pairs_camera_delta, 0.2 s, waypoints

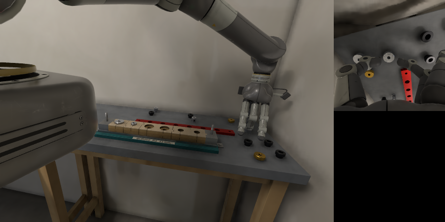R 331 59 610, -7 95 30, -43 25 -87, 38, tips 0 -32 158, 30 125 157, 0 29 160, -30 124 157. Base. Camera 268, 5 -94 -33

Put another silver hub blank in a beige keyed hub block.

position x=+0 y=+8 z=+3 thumb thumb_x=+0 thumb_y=+0 thumb_z=+0 index index_x=+0 index_y=+0 index_z=+1 middle middle_x=+0 middle_y=+0 middle_z=+0 ring ring_x=+0 ring_y=+0 ring_z=+0 | base forward=+0 left=+0 turn_left=+0.0
